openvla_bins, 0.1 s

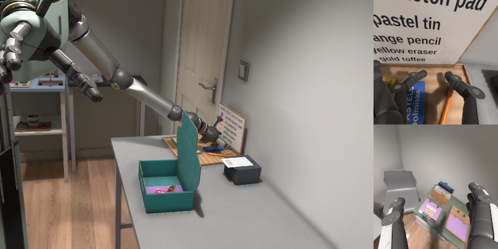R -194 -58 496, 52 74 -43, -55 -10 -83, 126, tips 0 -75 145, 23 74 147, 0 74 147, -23 74 147. L 193 101 1634, 75 52 41, 29 30 -91, 36, tips 0 28 145, 23 -103 129, 0 -26 146, -23 -102 129. Base. Camera 695, 8 -93 -35

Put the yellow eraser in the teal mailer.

128 128 128 128 128 128 255 128 128 128 128 128 128 128 128 128 128 128 128 128 128 128 128 128 128 72 128 128 128 128 128 128 128 128 128 128 128 128 128 128 128
